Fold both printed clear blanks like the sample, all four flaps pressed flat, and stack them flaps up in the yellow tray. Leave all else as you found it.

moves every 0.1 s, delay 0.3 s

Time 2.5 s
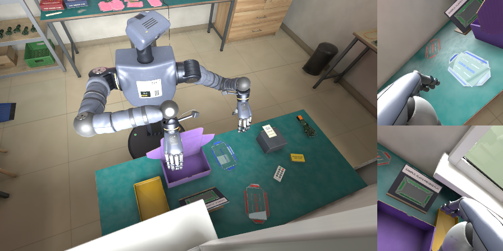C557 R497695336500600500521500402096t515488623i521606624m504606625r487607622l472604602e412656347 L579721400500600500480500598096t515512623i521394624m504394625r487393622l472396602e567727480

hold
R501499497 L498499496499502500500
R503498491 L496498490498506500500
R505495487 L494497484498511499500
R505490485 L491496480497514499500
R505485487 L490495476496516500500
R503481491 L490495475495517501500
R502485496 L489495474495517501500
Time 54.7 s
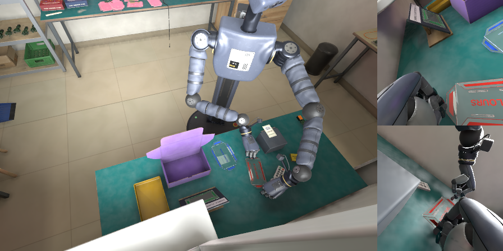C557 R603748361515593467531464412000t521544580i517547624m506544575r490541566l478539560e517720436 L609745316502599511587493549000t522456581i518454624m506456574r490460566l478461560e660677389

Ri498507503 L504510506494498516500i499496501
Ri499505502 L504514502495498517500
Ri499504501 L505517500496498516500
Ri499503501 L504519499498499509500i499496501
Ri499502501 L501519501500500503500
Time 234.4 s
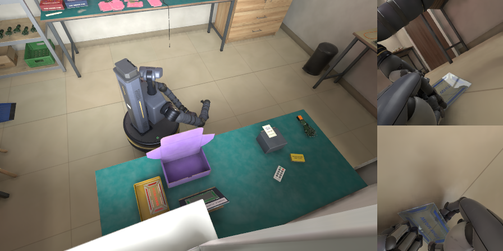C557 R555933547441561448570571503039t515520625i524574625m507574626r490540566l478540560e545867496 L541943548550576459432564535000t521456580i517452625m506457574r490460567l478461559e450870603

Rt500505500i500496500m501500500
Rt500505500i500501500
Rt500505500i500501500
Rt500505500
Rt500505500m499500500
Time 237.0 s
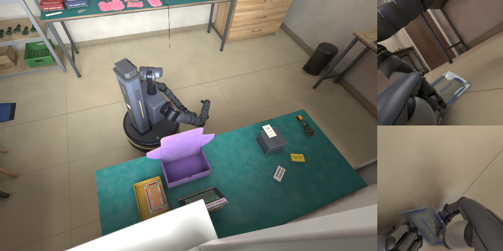C557 R555933547441561448570571503000t516552620i523565624m506567624r490540559l479541553e545867496 L541943548550576459432564535000t521456580i517453624m506457574r490460567l478461559e450870603

Li499498501
Rr499501499 Li499497501
Rr499501499 Li500498500
Rt501502500r500501499 L500500499i500502499
hold
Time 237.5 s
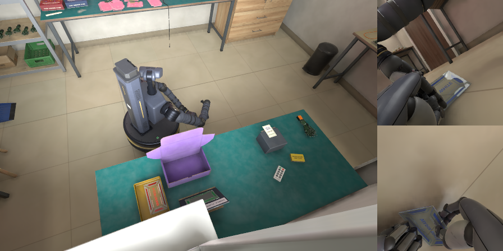C557 R555933547441561448570571503000t516552620i523565624m506567624r490542557l478542551e545867496 L541943548550576459432564536000t521456580i517451625m506457574r490460567l478461559e449870603

Rt501503499m500498500r500501500 L500499500
Ri500497500
Rt500504499 Li500498501
Rm500498499
Ri499496499m500497499
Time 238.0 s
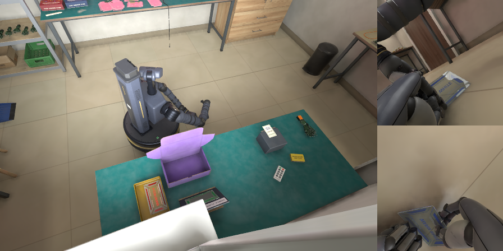C557 R555933547441561448570571503000t516552620i523565624m506567624r490543556l478542551e545867496 L541943548550576459432564536000t521456580i518455624m506457574r490460567l478461559e449870603

Rt501505498 Li499498501
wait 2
L497498501e500497504
L494496502
R501497500500500499500 L492491507
R501493500 L491486512
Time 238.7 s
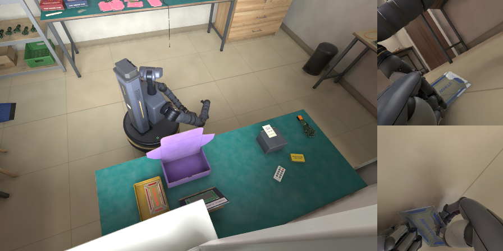C557 R555933547441561448570571503000t516552621i523564625m506566624r490543556l478542551e545867496 L541943548550576459432564536000t521456580i517453624m506457574r490460567l478461559e449870604

R501488500501500498500 L490483518
R502484500502500496500e507493491 L491482522
R502482500503500495500 L494482525
R502482500503500496500 L495485525
R501487500502500497500 L496490520
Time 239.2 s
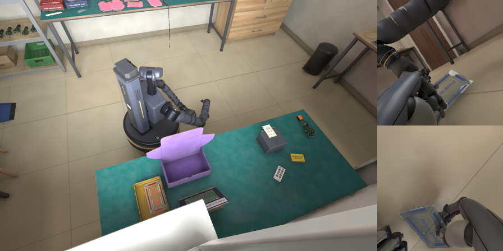C557 R556929547442563448572569504000t516552621i523564625m506566624r490543556l478542551e546866495 L536936554550576459432564536000t521456580i517453624m506457574r490460567l478461559e445866612

R501491500501500498500 L498493514
R500495500501500499500 L499497507
hold
hold
hold
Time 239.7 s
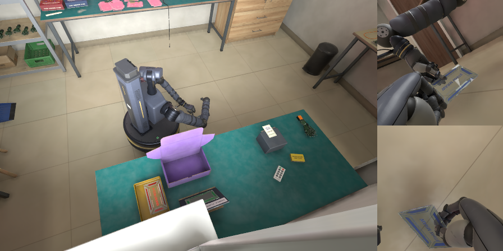C557 R557922547447569451576564507000t516552621i523564625m506566624r490543556l478542551e549863491 L534930564550576459432564536000t521456580i517453624m506457574r490460567l478461559e441859620

R500497499502495501500 L495498502500500499500
R500493497504490501500 L490495505500501497500
R500490496506487501500 L485492508501501496500
R500489495507484501500 L482490509501501496500
R500486494508482502500 L479490511500501496500e481493514
R500485493508481502500 L479490511500501496500e482492513
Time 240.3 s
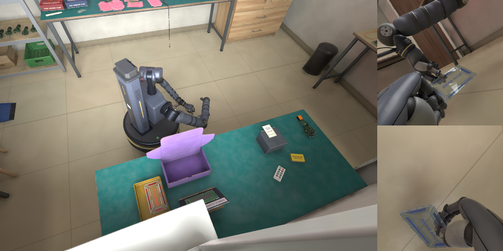C557 R557921547450570449575564514000t516552621i523564625m506566624r490543556l478542551e550863488 L532929565551575459433565536000t521456580i517453624m506457574r490460567l478461559e439858622

R500484493509480502500 L479489511501501495500e480492512
R500484492509480502500 L479489511501501495500e480492511
R500483491508481502500 L478489511500501495500e480492511
R500483491508481502500 L478490511500501496500e480492510
R500482491509481502500 L478490511500501496500e480491509
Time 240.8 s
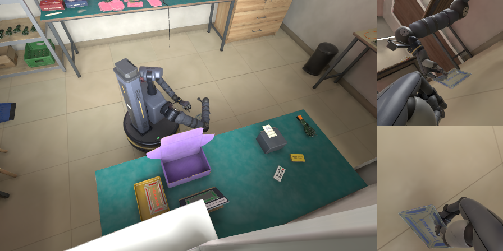C557 R557914543466577446563562547000t516552621i523564625m506566624r490543556l478542551e553859477 L522923571557571459439570538000t521456580i517453624m506457574r490460567l478461559e429855629

R500482491509481502500 L479489511501501495500e481491508
R500483490508480502500t501506498 L479489511501501495500
R500482490508480502500 L479489511500501495500
R500482490509481502500 L478490511500501496500
R501482490509481502500i500495499 L478490511501501496500
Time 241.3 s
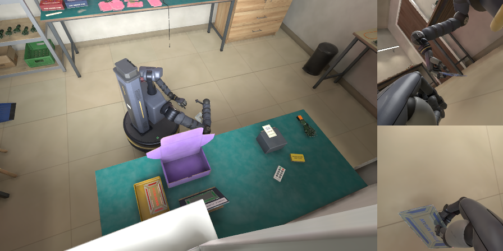C557 R558905539482585450539553575000t516552621i523564625m506566624r490543556l478542551e555853465 L510917577562567459446574539000t521456580i517453624m506457574r490460567l478461559e417850634

R501482490508481502500 L479489511501501495500
R501482490508481502500 L479489511500501495500
R501482490508480502500 L479490511500501496500
R501482490509480502500 L479490511500501496500e484488504
R501482490509480503500 L479489511501501495500
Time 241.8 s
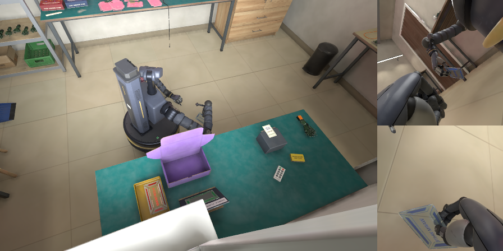C557 R559895534497592460506540591000t517553621i524565625m506566624r490543556l478542551e554845452 L498911583567562459453578541000t521456580i517453624m506457574r490460567l478461559e406845637

R501482489508481502500 L479489511501501495500
R501483490508482502500 L480490510500501496500e477495499
R501485491507483502500 L482492509500501496500e478497498
R502488493506487501500 L485493507500501497500
R501492495504490501500 L489494505500501498500
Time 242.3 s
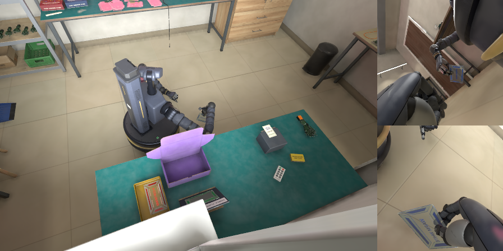C557 R559886529506597476470525592000t517553621i524564625m506566624r490543556l478542551e553838442 L487905589572556459461581543000t521456580i517453624m506457574r490460567l478461559e396840639

R500496497 L494497503
hold
R500500500500500500500t501506497
R500500500
hold
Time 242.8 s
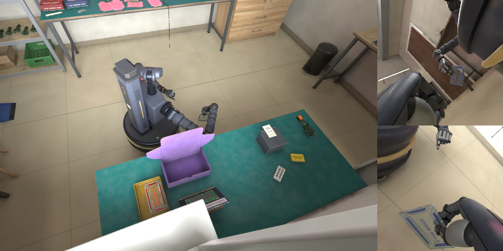C557 R560880526508599486450516585000t517553621i524564625m506566624r490543556l478542551e551834438 L480902592574553458465583544000t521456580i517453624m506457574r490460567l478461559e388838638

R500498500e500495498 L500498500
R500495500e500492499 L500495500e500495500
R500491500e500490500 L500491500e500491500
R500487500e500487500 L500488500e500488500
R500484500e500484500 L500484500e500484500
R500481500e500481500 L500480500e500481500
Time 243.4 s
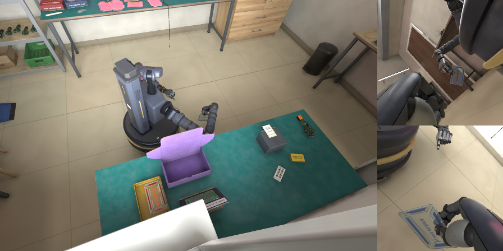C557 R560879526508599486450516585000t517553621i524565625m506566624r490543556l478542551e551832438 L480900592574553458465583543000t521456580i517453624m506457574r490460567l478461559e388837638

R500478500e500480500 L500477500e499479500
R500474500e500479500 L500475500e498477500
R500474500e500478500 L500475500e499477500
R500477500e500477500 L500476500e500477500
R500478500e500477500 L500477500e500478500
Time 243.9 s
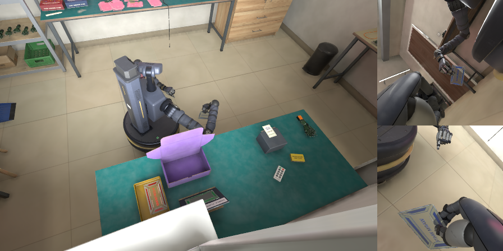C557 R560868526508599486450516585000t517553621i524565625m506566624r490543556l478542551e552823438 L480890592574553458465583543000t521456580i517453624m506457574r490460567l478461559e388828639

R500478500e500478500 L500478500e501479500
R500479500e500479500 L500479500e501479500
R500479500e500479500 L500479500e501479500
R500478500e500478499 L500479500e500479500
R500479500e500479499 L500480500e500480500
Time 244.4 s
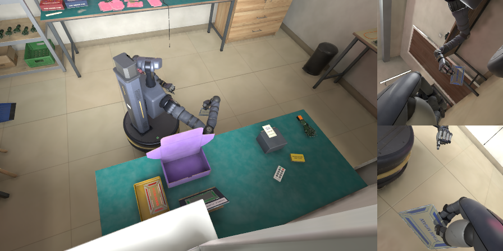C557 R560855526508599486450516585000t517553621i524565625m506566624r490543556l478542551e552811438 L480877593574553458465583544000t521456580i517453624m506457574r490460567l478461559e387815639

R500481500e500480499 L500480500e500481500
R500481500e500481500 L500480500e500481500
R500480500e500481500 L500481500e500481500
R500480500e500481500 L500481500e501481500
R500481500e500481500 L500481499e501481500
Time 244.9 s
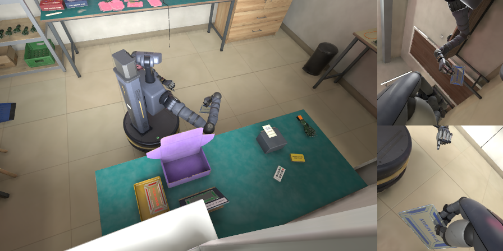C557 R560845526508599486450516585000t517553621i524565625m506566624r490543556l478542551e552800438 L480866593574553458465583544000t521456580i517453624m506457574r490460567l478461559e387804639

R500481500e500481500 L500480499e500480500
R500480500e500480500 L500480500e500481500
R500482500e500481499 L500482501e501482500
R500482500e499482499 L500482500e500482500
R500481500t501507497i499494498m500498500e499481500 L500481500e500481500
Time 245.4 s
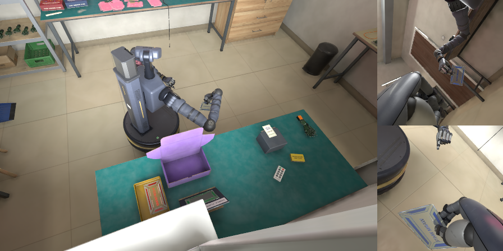C557 R560834526508599486450516585000t517553621i524565625m506566624r490543556l478542551e552789438 L480856592574553458465583544000t521456580i517453624m506457574r490460567l478461559e388794639

R500479500e500479500 L500479500e500479500
R500480500e500479500 L500480500e501480500
R500479500e500479499 L500479500e500479500
R500479500e500479500 L500479500e500479500
R500479500e500479500 L500479500e500479500
